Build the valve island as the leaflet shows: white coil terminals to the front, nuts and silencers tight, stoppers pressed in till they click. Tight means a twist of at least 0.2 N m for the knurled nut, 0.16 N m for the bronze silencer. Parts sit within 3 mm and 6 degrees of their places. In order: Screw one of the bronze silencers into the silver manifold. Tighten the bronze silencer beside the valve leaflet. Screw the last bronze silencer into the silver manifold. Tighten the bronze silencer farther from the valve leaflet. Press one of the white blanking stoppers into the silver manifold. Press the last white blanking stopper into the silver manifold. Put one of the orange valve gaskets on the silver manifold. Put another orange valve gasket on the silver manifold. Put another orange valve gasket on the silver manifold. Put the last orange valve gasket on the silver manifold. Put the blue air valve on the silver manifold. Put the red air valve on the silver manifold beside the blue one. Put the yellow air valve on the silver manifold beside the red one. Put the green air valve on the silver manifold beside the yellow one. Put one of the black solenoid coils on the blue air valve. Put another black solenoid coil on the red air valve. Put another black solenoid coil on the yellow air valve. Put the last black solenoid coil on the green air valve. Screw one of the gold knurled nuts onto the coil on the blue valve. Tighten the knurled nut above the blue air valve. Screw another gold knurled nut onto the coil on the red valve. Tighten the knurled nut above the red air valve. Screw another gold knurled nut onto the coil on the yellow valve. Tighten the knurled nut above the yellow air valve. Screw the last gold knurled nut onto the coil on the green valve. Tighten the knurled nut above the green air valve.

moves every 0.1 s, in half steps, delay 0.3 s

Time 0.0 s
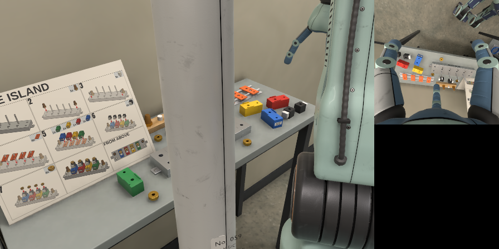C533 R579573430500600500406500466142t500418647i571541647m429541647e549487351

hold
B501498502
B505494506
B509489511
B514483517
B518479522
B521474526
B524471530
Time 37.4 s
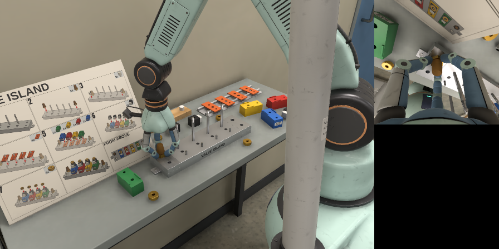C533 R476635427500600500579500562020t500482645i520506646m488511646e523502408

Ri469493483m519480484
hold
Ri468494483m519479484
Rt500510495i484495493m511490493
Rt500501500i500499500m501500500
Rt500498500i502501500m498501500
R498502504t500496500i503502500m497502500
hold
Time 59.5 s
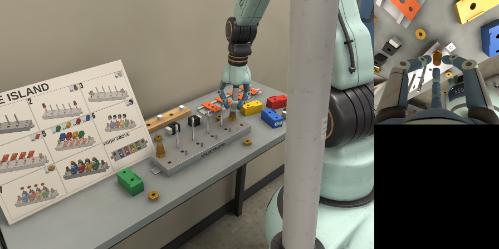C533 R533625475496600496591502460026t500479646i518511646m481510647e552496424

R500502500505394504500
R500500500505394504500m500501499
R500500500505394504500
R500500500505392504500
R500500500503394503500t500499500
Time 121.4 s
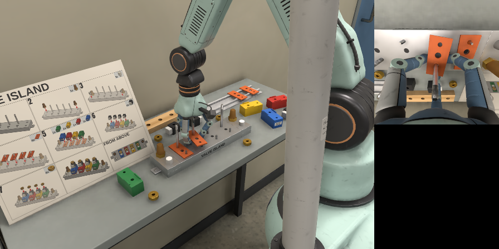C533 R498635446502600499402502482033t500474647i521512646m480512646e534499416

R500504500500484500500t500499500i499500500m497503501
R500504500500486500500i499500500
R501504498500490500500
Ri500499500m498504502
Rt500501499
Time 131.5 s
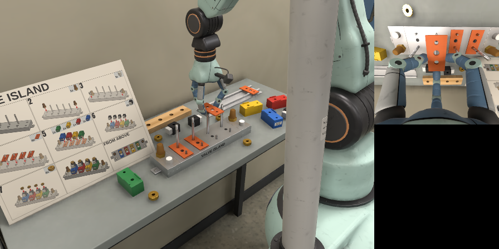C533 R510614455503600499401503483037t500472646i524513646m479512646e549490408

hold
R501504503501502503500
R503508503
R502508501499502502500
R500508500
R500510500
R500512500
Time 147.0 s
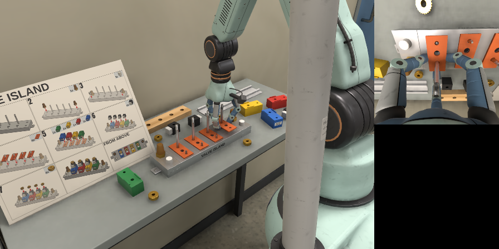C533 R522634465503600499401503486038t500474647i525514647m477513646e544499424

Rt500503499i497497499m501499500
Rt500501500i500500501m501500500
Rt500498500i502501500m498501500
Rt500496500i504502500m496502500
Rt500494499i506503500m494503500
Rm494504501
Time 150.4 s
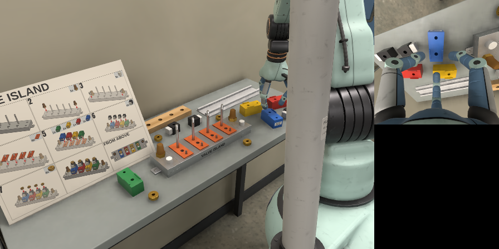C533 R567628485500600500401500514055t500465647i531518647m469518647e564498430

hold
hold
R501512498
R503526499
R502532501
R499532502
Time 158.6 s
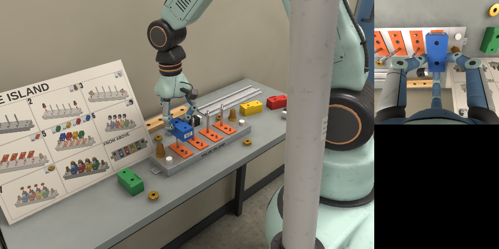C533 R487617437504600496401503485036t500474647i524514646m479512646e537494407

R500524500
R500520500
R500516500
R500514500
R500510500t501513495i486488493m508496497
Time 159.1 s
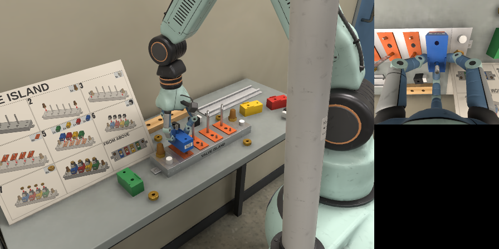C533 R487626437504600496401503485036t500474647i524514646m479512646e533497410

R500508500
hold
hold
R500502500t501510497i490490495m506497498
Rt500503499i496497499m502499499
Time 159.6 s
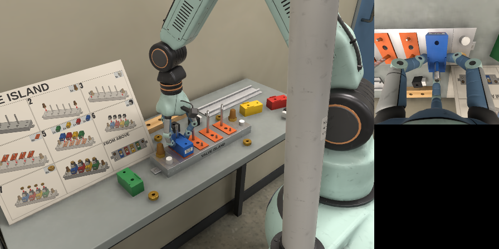C533 R487629437504600496401503485036t500474647i524514646m479512646e531498411

Rt500499500i501501500m499500500
Rt500497500i502501500m497501500
Rt500497500i503501500m497502500
hold
hold
Ri499500500m498501500
hold
Rm499501500
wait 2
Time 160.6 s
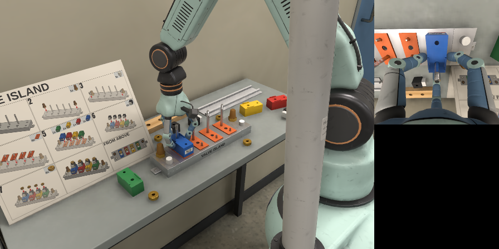C533 R487629437504600496401503485044t500470647i527515647m474515646e531498411

R500480500
R500458500500498500500
R502432501499490502500
R502416501499484502500t500495500i504502500m495503500
R508424506500482500500
R521448516500484500500
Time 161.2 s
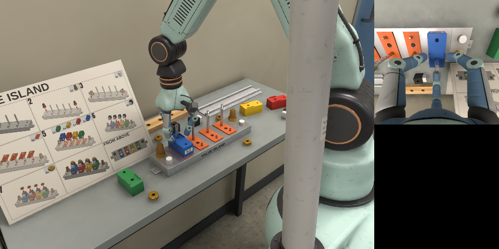C533 R487621437503600496402503482044t500470647i527515647m474515646e536495408

R547472538500482500500i502501500
R573490558499476502500
R588504569499474502500
R592512573502472501500
R594516574502472501500
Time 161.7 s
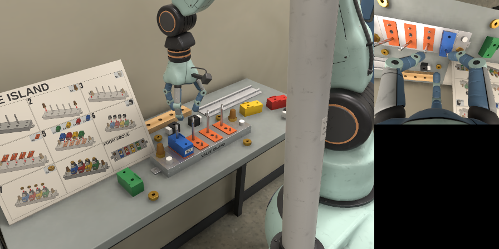C533 R497608445502600497407501464055t500465647i531517647m469518646e547490404

R595518577503472499500
R593518576503472499500
R595518577503472499500
R596516575503472499500
R597518578502470501500
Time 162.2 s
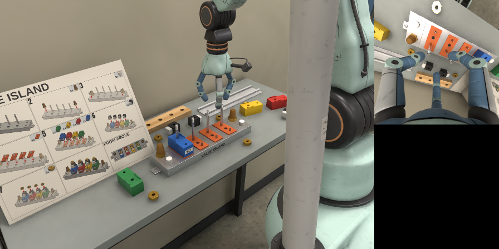C533 R523612466501600497420499440055t500465647i531518647m469518646e553490411

R597518578502470501500
R595516577503472499500
R597516578504472500500
R595518577504472500500
R593522576503472499500
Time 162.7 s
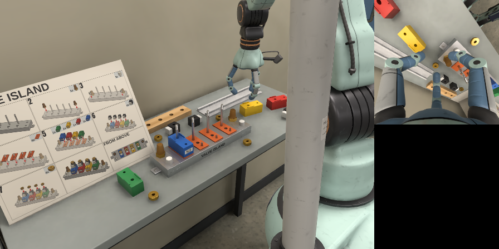C533 R550616487500600498439498421055t500465647i531518647m469518646e558495424

R589528572503474499500
R569538557503478499500
R545544537503482499500
R521536518
R505524504
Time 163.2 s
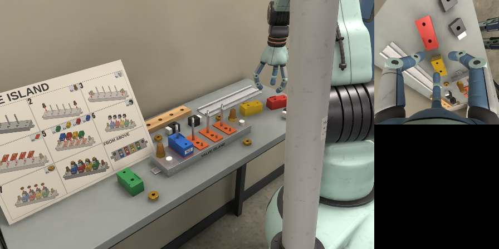C533 R574623505499600499461499408055t500465647i531518647m469518646e567504440

R500512500
R500504500
hold
hold
hold
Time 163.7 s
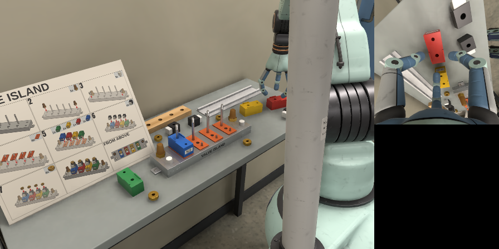C533 R576629508500600500464500407055t500465647i531518647m469518646e569508444

R500512500
R501524498
R501532498
R501534498
R498526499
R498516499
R500508500
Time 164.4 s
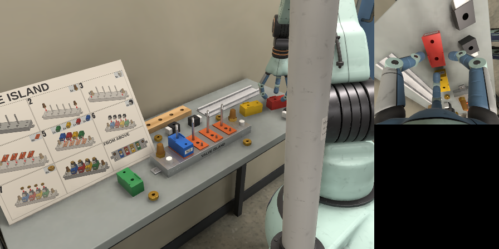C533 R577634507500600500464500407055t500465647i531518647m469518646e569510447

hold
hold
Rt500506499i495497499m504498500
hold
Rt500503500i495498500m504498500
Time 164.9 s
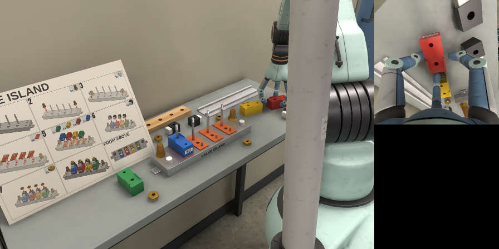C533 R577637507500600500464500407055t500465647i531518647m469518646e569512448

Rt500499500i496498500m504498500
Rt500498500i496498500m504498500
Ri496498500m504498500
Rt500501500i499500500m500499500
Rt500505499i495497498m505497498
Rt500510498i490494496m510494496
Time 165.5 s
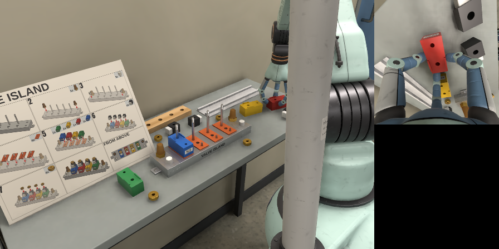C533 R577637507500600500464500407044t500468647i525514647m475515647e569512448

Rt500512496i486492494m514492494
Rm512494495
Rt500508497i487492494
Rm510497496
R500498500
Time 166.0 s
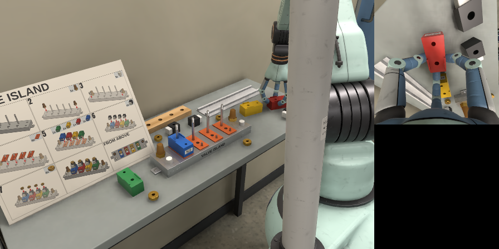C533 R576637507500600500464500407037t500472646i523514646m478511645e569512448

R500494500i487491494
R500484500
R500474500
R500472500
R500474500m510498497
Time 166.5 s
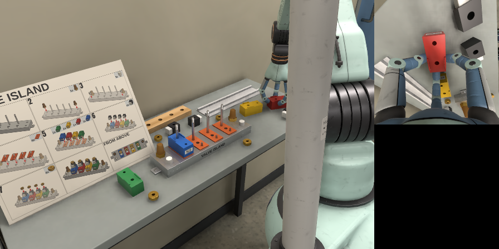C533 R576637507500600500464500407036t500472646i523514646m479511645e569511447

R500482500
hold
hold
hold
R493484495500504500500
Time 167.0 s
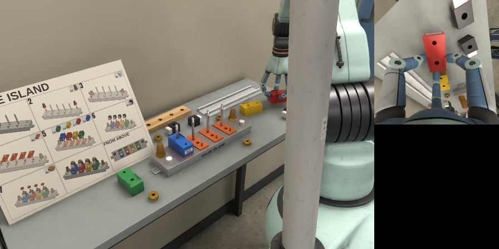C533 R576631507500600500464500407036t500472646i523514646m479512645e569508444

R482468486500512500500m510499497
R458460466498520499500
R435456449498528499500
R422458439498534499500
R414462432498536499500
R411466428498536499500
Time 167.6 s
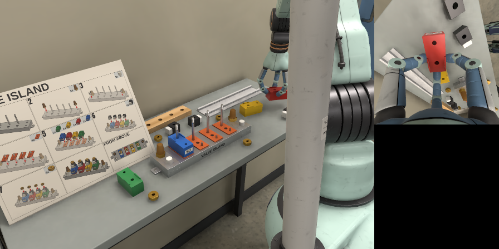C533 R570624502500600500454500411036t500472646i523514646m480513645e564502436

R411466430498536499500
R409466429498538499500
R411466430497538501500m508496497
R411466430497538501500
R411466430497536501500
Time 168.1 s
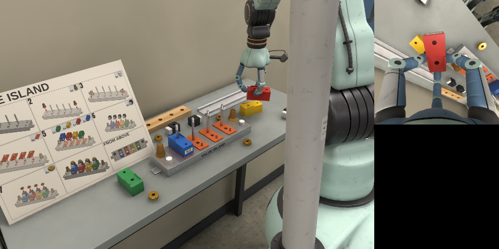C533 R546614484501600500426501432036t500472646i523514646m481513645e557492419

R409466429497536501500
R412468431498536499500i486490493m507497497
R410468432498536499500
R412470433497536501500
R418480438497532501500
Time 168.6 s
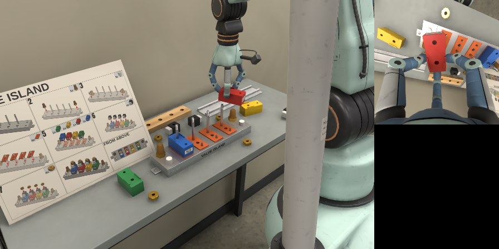C533 R521605464501600499407501462036t500472646i523514646m481513645e555488405

R433496449497526501500
R455516467497520501500
R480530487497512501500t501508497m506497498
R493530497
R498522499
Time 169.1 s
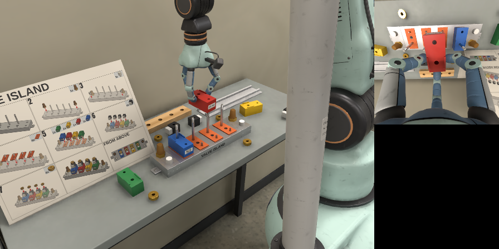C533 R500601448502600498400502491036t500472646i522513646m480513645e551488402

hold
R501502498
hold
hold
hold
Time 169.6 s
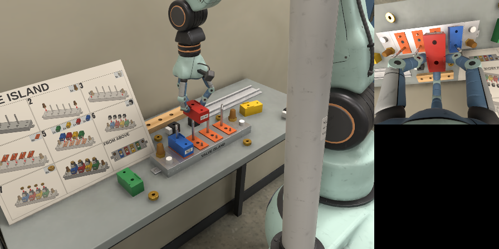C533 R499607447501600497400501495036t500472646i522513646m480512645e549489404

R500504500499496497500t501509497m506498498
R498508499500494496500
R498508499
R498506499500498500500
R500508500
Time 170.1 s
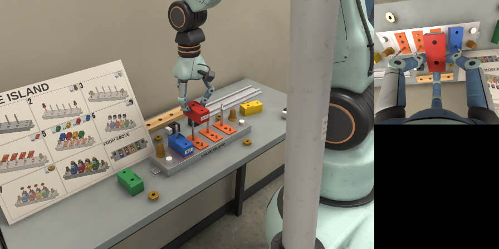C533 R499608446503600497400503492036t500472646i522513646m480512645e548489404

R500512500
R500514500
R500512500
R502512501t501509497i487489493m505499499
R502512501
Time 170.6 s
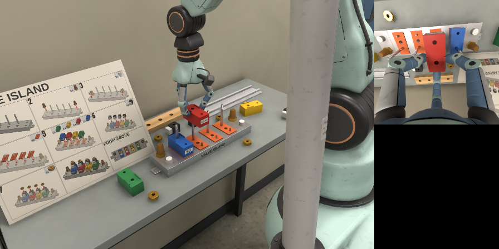C533 R498611446503600497400503491036t500472646i522513646m480512645e546490406

R500510500
R498508499
hold
hold
hold
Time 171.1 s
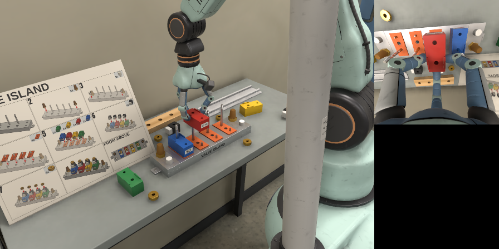C533 R498614446503600497400503491036t500472646i522513646m480513646e544491407

R500508500
R500518500
R500528500
R502536501t501509497i488489494
R502536501
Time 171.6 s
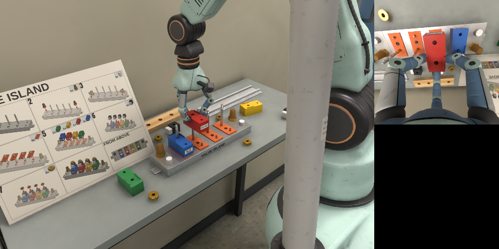C533 R498616446503600497400503491036t500472646i522513646m480513646e543492408

R501532498
R501524498
R500518500
R500516500
R500514500
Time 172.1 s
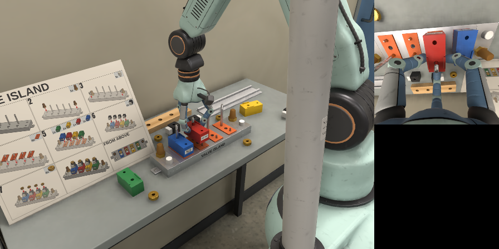C533 R499625446503600497400503491036t500472646i522513646m480513646e539495412

R500512500
R500508500
Rt501510496i490489494m505498498
hold
hold
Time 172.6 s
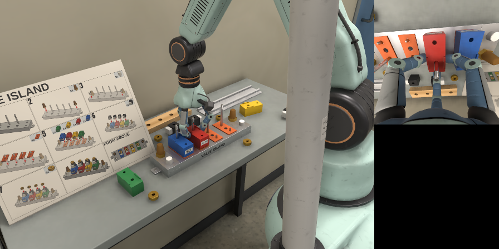C533 R498629446503600497400502491036t500472646i522513646m480513646e537497414

R500506500t500505498i495495497m502499499
Rt500500501i500501500m500500501
Rt500498500i502501500m498501500
Rt500496500i503502500m496502500
hold
Rt500499500
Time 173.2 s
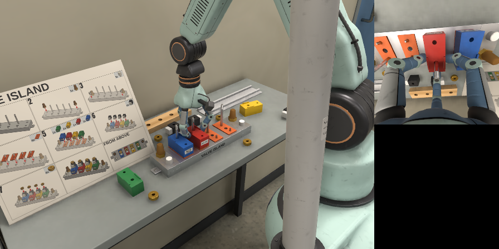C533 R498629446502600496400502491038t500470646i523514645m479513646e537497414

Rt500501500i503502501
hold
Rt500501500i504502501
hold
Ri505503501
hold
R499504497
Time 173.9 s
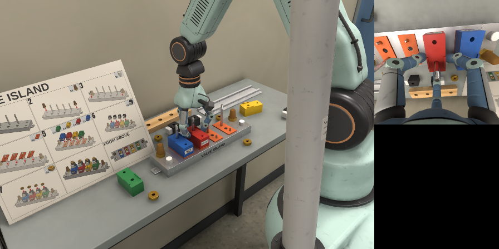C533 R499629447502600496400502491042t500469646i524514645m476515646e537497414

R499492497i505503501
R499474497i506504501
R498448499
R500424500i499500500m499501500
R508424508500490500500t500497500i501500500m495503500
R521446518500470500500
R540468539499444502500t500497501m495502501
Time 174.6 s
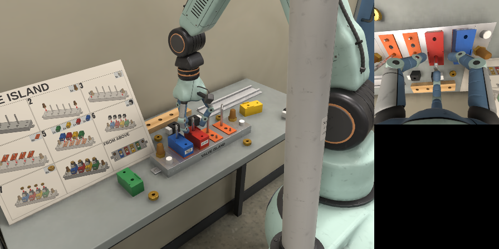C533 R498618446503600497400502491047t500469646i529517646m475515646e543492409

R563490565499422502500
R580506581501408503500t500499500i501500500
R586514588501400503500
R587516586503400503500
R588520587503400503500
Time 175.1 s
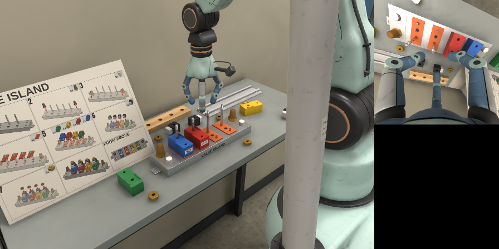C533 R512611460501600498422500438054t500465647i530517646m470518647e550490409

R589520590504422502500
R589520590503462499500
R583524585
R578532580
R562542562
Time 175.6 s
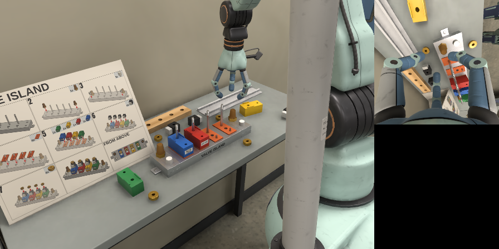C533 R536615484499600499484499401054t500465646i530517646m470518647e554495422

R536550533
R514546513
R503534503
R499518502
R500508500
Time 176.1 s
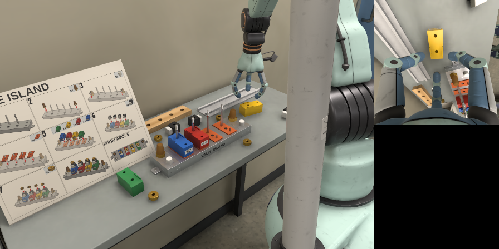C533 R550626497500600499484499401054t500465646i530517646m470518647e557503436

hold
hold
hold
hold
R501512498
R500524496
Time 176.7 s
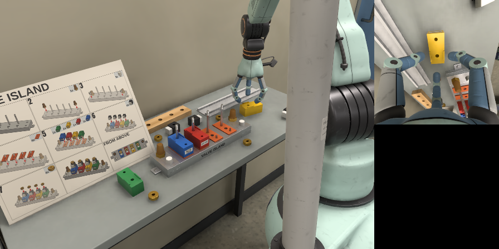C533 R550629497500600500484500401054t500465646i530517646m470518647e557504437

R499532497
R500532500
R500526500
R500516500
hold
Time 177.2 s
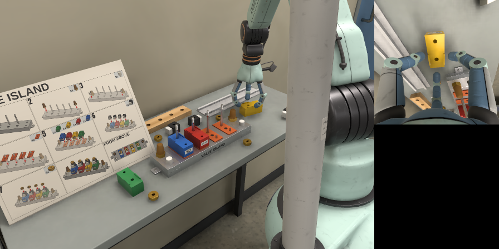C533 R550635497500600500484500401054t500465646i530517646m470518647e556506440

hold
R500500500t500504500i496498500m504497500
hold
Rt500504500m504497500
Rt500504500i496498500m505498500
Rt500504500m505498500
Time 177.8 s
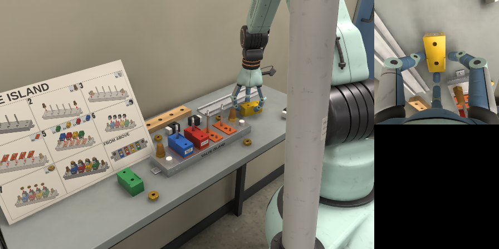C533 R549637497500600500484500401050t500467646i529516646m471517647e556508441

Rt500502500i497498500m505498500
Rt500499500i496498500m505497500
Rt500503499i497498499m504497498
Rt500508498i492495497m508495496
Rt500513496i488493495m512493494
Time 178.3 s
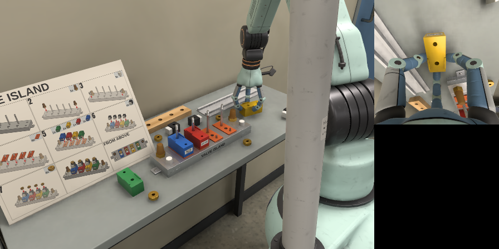C533 R549637497500600500484500401041t500470647i524514647m477514647e556507441

Ri488492495
R500500500t500507497i492494496m507496497
Rt500506498
hold
Ri491493496
Rt500508497i490492496m509496496
Rt500510497i489491495m510495496
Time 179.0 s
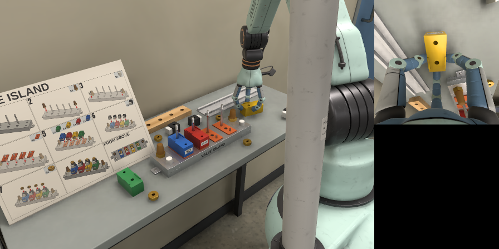C533 R549637497500600500484500401036t500473646i523514646m479512646e556508442

R500498500i488491495m511495496
R500494500
R500486500t500506498i492493497m506497498
R500476500
R500470500m505498498
R500472500i491493496
R500484500t500508497i490492495m506497497
Rt500509497i488491495m508496497
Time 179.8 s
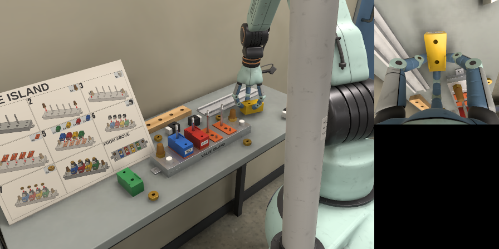C533 R549634497500600500484500401036t500473646i524513646m480512646e556505439

R500498500t500510496i487490494m509495496
hold
R500496500
R500482500m508496497
R497466497500506500500
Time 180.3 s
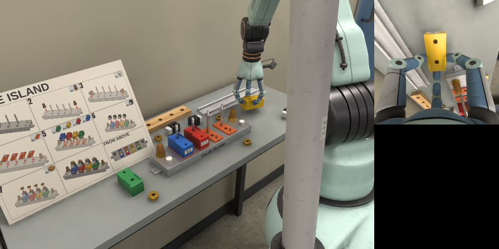C533 R549631497500600500484500401035t500473646i524513646m481511645e556504438

R484452482500522500500
R467444466499540497500
R449446447499554497500
R432448431498564499500
R428454425496566498500
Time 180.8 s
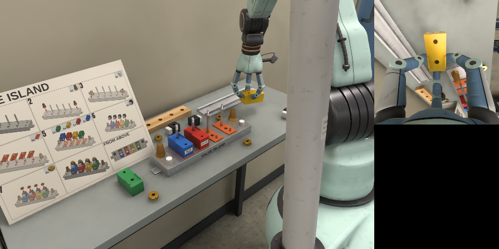C533 R546621493500600500468500405035t500473646i524513646m481511645e556499430

R425454421497568497500
R425456421499568497500
R425460423498566499500
R428466425498564499500
R436474432496558498500t501510496i486489493m507497497
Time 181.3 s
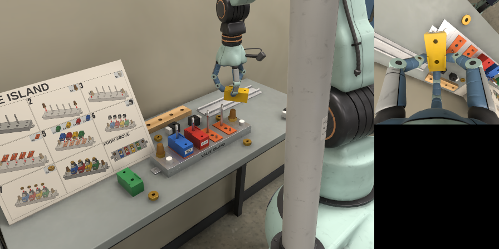C533 R526608473502600499418501443035t500473646i524513646m481511645e554490412

R448492449498546499500
R466512468498532499500
R483520484497518501500
R495518496t501510496i487489493m506497498
R500510500
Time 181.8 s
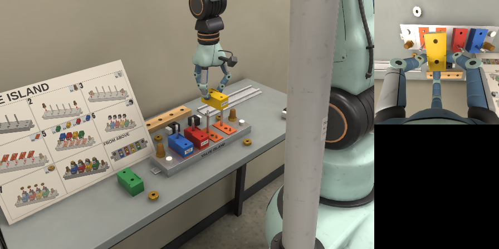C533 R511604457503600498401503488035t500473646i524513646m481511645e552488404

hold
hold
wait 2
R500504500t501510496m505498498
R500508500499498497500
R500508500
